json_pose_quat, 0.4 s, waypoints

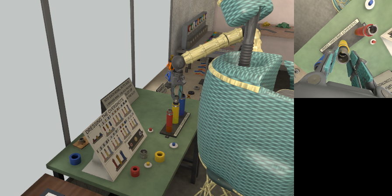R 555 -381 221, 0 0 -100, 69 73 0, 35. Base. Camera -238 1031 1064, 52 -71 -47, -81 -59 0
{"arm": {"position": [0.555, -0.381, 0.221], "rotation": [0.000, 0.370, 0.929, 0.000], "gripper": 0.035}, "base": [0.000, 0.000, 0.000]}

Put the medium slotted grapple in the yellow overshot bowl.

{"arm": {"position": [0.554, -0.381, 0.211], "rotation": [0.001, 0.373, 0.928, 0.001], "gripper": 0.029}}
